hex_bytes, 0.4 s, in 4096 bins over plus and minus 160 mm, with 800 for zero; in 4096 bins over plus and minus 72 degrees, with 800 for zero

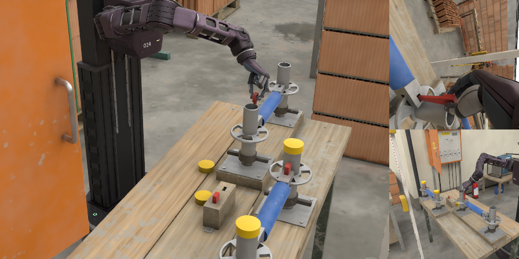R 205 752 1598, -20 84 -50, 93 0 -36, 9, tips 13 28 105, 20 49 105, 5 49 106, -9 35 47, -18 35 43. Base. Camera 1744, 0 48 88, 100 -1 0

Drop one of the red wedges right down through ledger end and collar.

827809845800800800FFF800800800800800800800800800800800800800800800800800800
